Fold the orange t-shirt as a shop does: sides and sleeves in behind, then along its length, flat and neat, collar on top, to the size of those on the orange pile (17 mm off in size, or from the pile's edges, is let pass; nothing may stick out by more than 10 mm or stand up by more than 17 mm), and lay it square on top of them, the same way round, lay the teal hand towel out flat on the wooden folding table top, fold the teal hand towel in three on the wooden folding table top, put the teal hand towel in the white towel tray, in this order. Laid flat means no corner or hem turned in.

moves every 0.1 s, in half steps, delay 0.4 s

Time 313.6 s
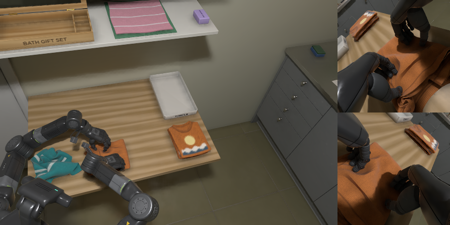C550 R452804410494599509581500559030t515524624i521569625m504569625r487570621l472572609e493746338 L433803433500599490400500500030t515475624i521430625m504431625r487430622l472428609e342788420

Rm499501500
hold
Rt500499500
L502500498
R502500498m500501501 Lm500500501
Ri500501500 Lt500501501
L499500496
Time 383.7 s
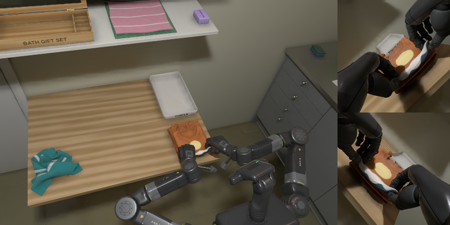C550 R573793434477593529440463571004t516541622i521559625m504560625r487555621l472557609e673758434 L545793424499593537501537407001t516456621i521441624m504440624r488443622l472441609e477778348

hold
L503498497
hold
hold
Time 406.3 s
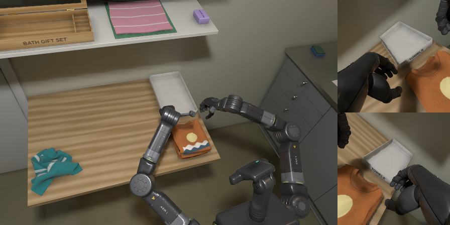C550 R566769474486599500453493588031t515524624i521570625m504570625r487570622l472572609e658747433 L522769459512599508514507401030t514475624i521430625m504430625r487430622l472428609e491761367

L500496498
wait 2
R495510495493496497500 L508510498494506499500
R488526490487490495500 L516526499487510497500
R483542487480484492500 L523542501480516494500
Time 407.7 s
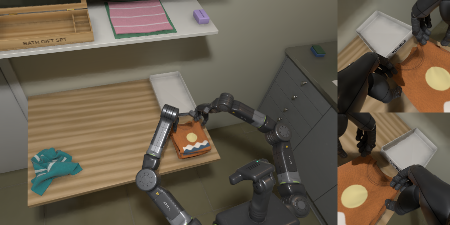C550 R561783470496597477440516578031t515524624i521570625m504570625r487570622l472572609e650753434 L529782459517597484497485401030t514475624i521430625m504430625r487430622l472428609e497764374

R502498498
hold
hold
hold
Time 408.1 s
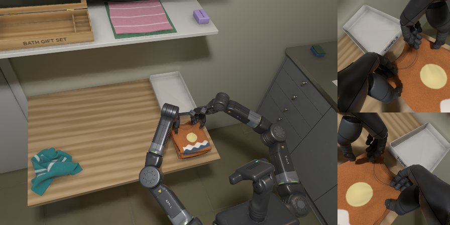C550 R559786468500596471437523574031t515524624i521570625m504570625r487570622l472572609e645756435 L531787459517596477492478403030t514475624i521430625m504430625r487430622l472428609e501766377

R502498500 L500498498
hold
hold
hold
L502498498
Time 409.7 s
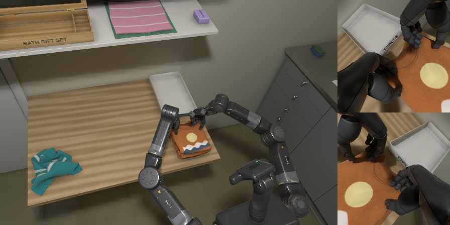C550 R559789468500596471437522574031t515524624i521570625m504570625r487570622l472572609e646757435 L531789459517596477492478403030t514475624i521430625m504430625r487430622l472428609e500767377

R502504498502500500500 L502506498
R502504498 L502504498
R502506498 L502506498e500498502
R502506498 L502506498
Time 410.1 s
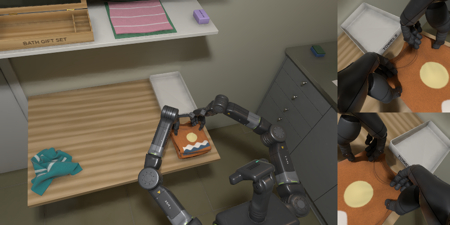C550 R559791469500596471437522574031t515524624i521570625m504570625r487570622l472572609e646758435 L531790459517596477492478403030t514475624i521430625m504430625r487430622l472428609e500768377

R502506498 L500506498498500500500
R502506500 L500506498
R502498500 L502498498500500500500m500499501
Rm500501500
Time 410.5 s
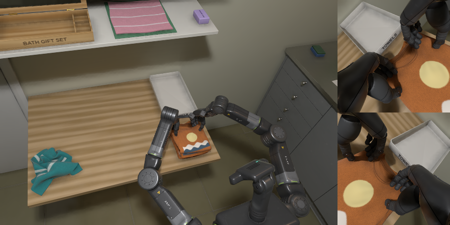C550 R559792469500596472437522574031t515524624i521570625m504570625r487570622l472572609e647758435 L531792459517596477492478403030t514475624i521430625m504430625r487430622l472428609e499769377

hold
R502498498r500501500
hold
Li501500501
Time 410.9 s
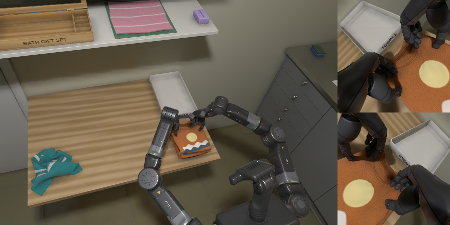C550 R559792469500596472437522574031t515524624i521570625m504569625r488570621l472572609e647759435 L531792459517596477492478403030t514475624i521430625m504431625r487430622l472428609e499768376

hold
L502500498498502500500
R502500498500498500500 Lm501498501
L502502500i500499500
hold
R502500498r500501501 Li499499499
R503500495
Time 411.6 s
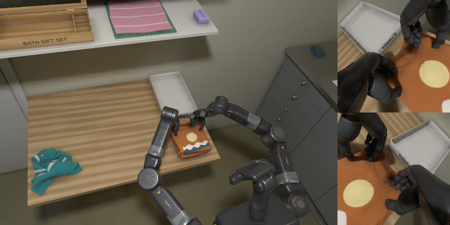C550 R559792469500596472437522574031t515524624i521570625m504570625r488570621l472572609e647758435 L531792459517596477492478403030t514475624i522431626m504430625r487430622l472428609e499768376

R502500491 Lm499498500
R504500489
R505500487
R505500487
R505500487
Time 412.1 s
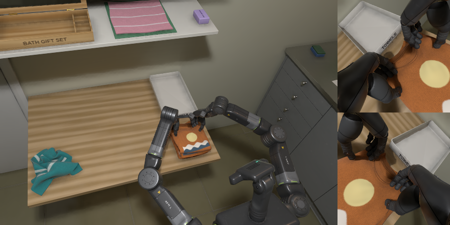C550 R560792468500596472436522574031t515524624i521570625m504570625r488571622l472572609e647759435 L530792459516596476492478403030t514475624i521430625m505431626r487430622l472428609e499768377

R504500489498500498500
hold
Rr499499499 Li500499501
Rm500500501 Lm500497501
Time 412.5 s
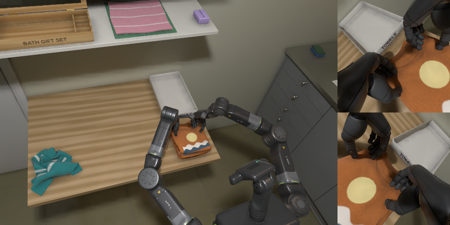C550 R560792466500596472436522574031t515524624i521570625m504570625r488571622l472572609e648759436 L531792459516596476491478403030t514475624i521430625m504431625r487430622l472428609e499768377

hold
Lr500500499
hold
Rr501500500
Lr500500501
R500500500
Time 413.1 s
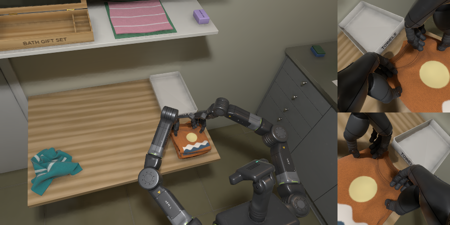C550 R560792466501596471436523574031t515524624i521570625m504570626r487570621l472572609e649759436 L531792459516596476491478403030t514475624i521430626m504430625r487430621l472428609e499768377

R498500502m500499500r500500501 L502502498
R499500504
R499500504 Li501500500m500497502
R499500506500502502500m500501500
R499500506 L503502497498498500500r500499500
R500500508m500502500
R498500509m500503500r500502500 L504504499m500497501
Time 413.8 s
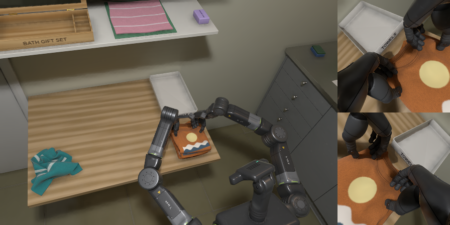C550 R560792466501596471436523574031t515524624i521570625m504569626r488570622l472572609e648759436 L531792459516596476491478403030t514475624i521430626m504430625r487430622l472428609e499768377

R498500509 L502504500
R497500507 L500504502i499499499
R497500507r500503500 L501502504
R497500507m500503501 L501502506m499497501
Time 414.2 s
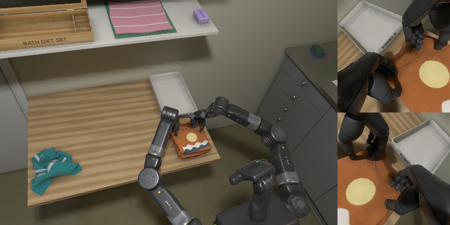C550 R560792467500596471437522574030t515524624i521570625m504568625r488569622l472572609e647759436 L531792459517596476492477403030t514475624i522430626m504430626r487429622l472428609e499768377

R500500508r499503501 L499502506
R499500506 L499502506
R499500506 L497502507i500498501m500495501
R499500506 L497502507
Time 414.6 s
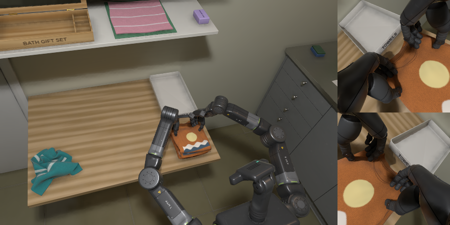C550 R559793469500596471437522574031t515524624i521570625m504569625r488569621l472572609e646759435 L531792460517596476492477403030t514475624i521431625m504431626r487429622l472428609e500768377

L497502507
R500500502 Lm500495501
Ri499501500m500502501 L500502502
R500500500i500501500 Lm500494501
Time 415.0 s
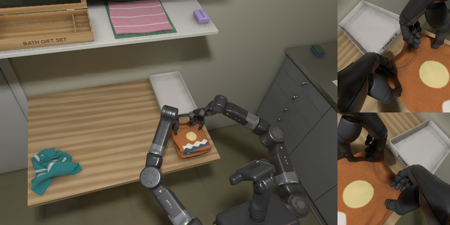C550 R559792470500596471437522574031t515524624i521569625m504570625r487570621l472572609e645759435 L530792461517596476492477403030t514475624i521430625m504432625r487430622l472428609e501768378

Li501499501
Rr500503501
R502498500 L502500500r500500499
R502492500 L502496500
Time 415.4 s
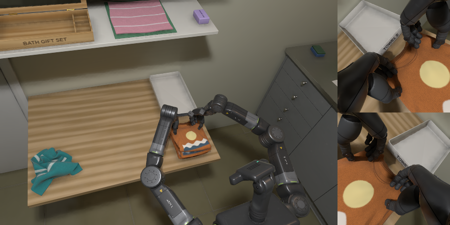C550 R558792471500596471437522574031t515524624i521570625m504570625r487570622l472572609e644759435 L530792462517596476492477403030t514475624i521430625m504430625r487430622l472428609e502768379

R500486500m499503501 L502490500r500499500
R500480498 L502484500502500500500m499496502
R501476496m500501501r500501500 L503480497i499499500r500500501
R501474496m500499500r500499499 L503476497m500499501
R502474498m500498499r500498499 L503474497500502500500i500501499m500501500
R502474498m500498499 L502472498m500503499
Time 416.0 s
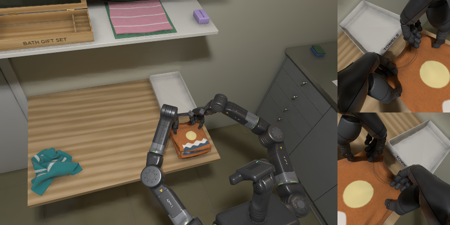C550 R558792472500596471437522574032t515524624i521570625m504571626r487572622l472572609e644759435 L530792462517596476493477403031t514475624i522430626m504428625r487430621l472428609e502767379

R503474497r500499500 L497470495502498502500m500504499
R503472495504504499500 L492466490507492505500
R503470493508508500500 L480460482510488506500
R504470491513510501500 L461456472512486508500
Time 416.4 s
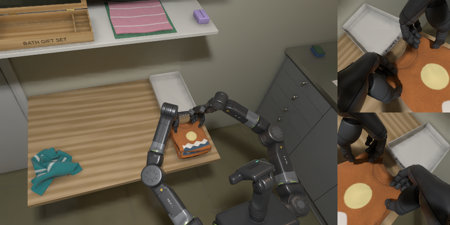C550 R558787471500596471437522574032t515524624i521570625m504571626r487572622l472572609e643756434 L530788462517596477492478403033t514476624i521430626m504426627r488430622l472428609e503765379

R506470490513510501500 L445454463512486508500
R506470490513510501500 L435454455512486510500e453486451
R508472488511510502500 L430456450512486510500e451486445
R509474486511510502500 L429462448512484510500
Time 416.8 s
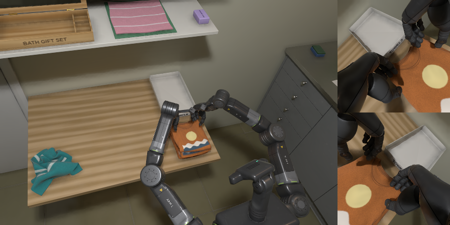C550 R559783471500596473438521575032t515524624i521570625m504570625r487571622l472572609e643753434 L529783461516597480495480402030t514476624i521430625m504430626r488430622l472428609e501763377

R509478486511510502500 L436468450512486508500
R509482486511508502500 L443474453510490508500
R511482483509508502500 L447480454508492507500
R512482481509506502500 L451482453508494507500
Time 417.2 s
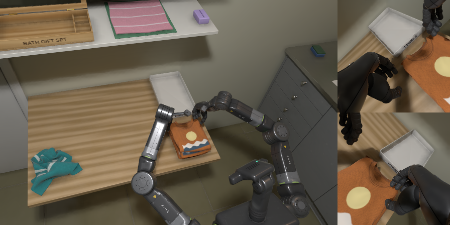C550 R559777470496598482444513582032t515524624i521570625m504570625r487571622l472572609e646750433 L516773453511599490507490401030t514476624i521430625m504430626r488430622l472428609e492760368

R514484479507506505500 L455484452508494507500
R514486479507506505500 L459486454507496505500
R514488479507506505500 L461488453507496505500
R514490479505506503500 L464490455505496505500e480502455
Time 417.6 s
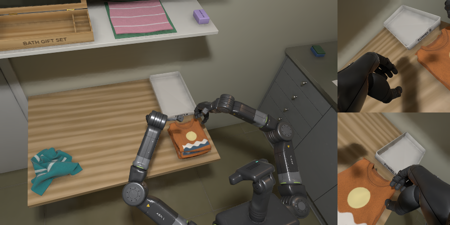C550 R561773468494599489449507586032t515524624i521570625m504570625r487571622l472572609e650747432 L504768444506600498515497401030t514476624i521430625m504430626r488430622l472428609e484760357

R514492479505504503500 L466492458505496505500e482500455
R514492479505504503500 L471492459505496505500e483506459
R512496479505504503500e512496497 L475496462505496503500e486508464
R510496481504504501500 L478496466505496503500
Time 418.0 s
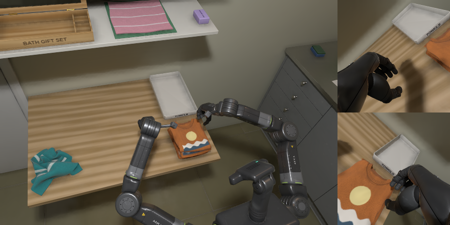C550 R563771464491599494452501588032t515524624i521570625m504570625r487571622l472572609e654745432 L495766436503600504518503402030t514476624i521430625m504430626r488430622l472428609e479762348

R509490486504504501500 L484492473
R508498490 L492498483
hold
hold
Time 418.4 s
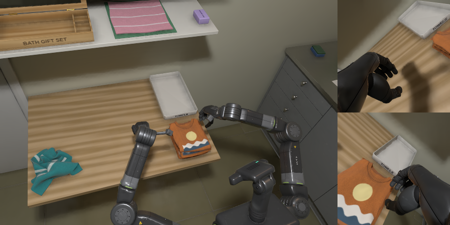C550 R565770460489599498455497589032t515524624i521570625m504570625r487571622l472572609e658745432 L488766428499600507521507403030t514476624i521430625m504430626r488430622l472428609e475763339

hold
L503496497500500502500
hold
R503496497
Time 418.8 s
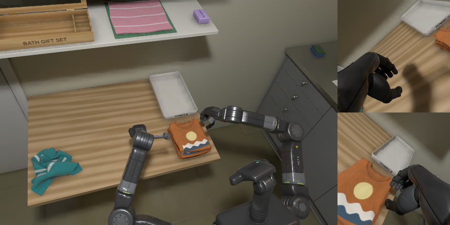C550 R566769458489599500457495590032t515524624i521570625m504570625r487571622l472572609e659743431 L486765425499600509522509403030t514476624i521430625m504430626r488430622l472428609e474764335

R503496497
hold
hold
R515498503499498504500
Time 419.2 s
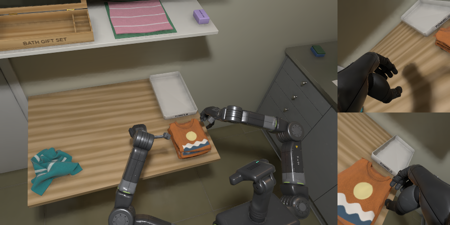C550 R566769458489599500457495590032t515524624i521570625m504570625r487571622l472572609e659743431 L486765425498600509522509403030t514476624i521430625m504430626r488430622l472428609e474763335

R526500509498496509500
R540504516496496511500
R545506517494496511500
R547506518495496513500
R549510518493496514500
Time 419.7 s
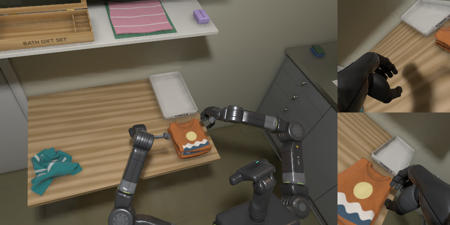C550 R566769458488599500456495590032t515524624i521570625m504570625r487571622l472572609e660743431 L486765425498600509522509403030t514476624i521430625m504430626r488430622l472428609e474763335

R551514520493494516500
R551516520493494516500
R552520522493494516500
R547522520492494518500
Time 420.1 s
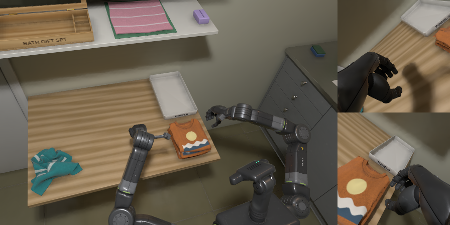C550 R575771462479598496454494589032t515524624i521570625m504570625r487571622l472572609e670748432 L486765425498600509522509403030t514476624i521430625m504430626r488430622l472428609e474763335

R545524521492494520500
R543526519490494521500
R543530517488494521500
R539534518488496521500
